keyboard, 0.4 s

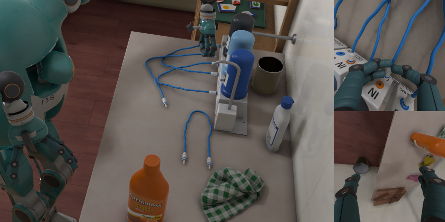R -206 1024 772, 32 90 -28, 94 -25 25, 126, tips 0 -75 146, 12 74 147, -12 74 147. L 272 1263 1552, 7 92 -39, -25 39 89, 3, tips 0 12 131, 12 -2 132, -12 -15 129. Camera 1309, 7 71 70, 100 -9 0

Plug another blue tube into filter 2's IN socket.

L> d5 e3 l3 x3
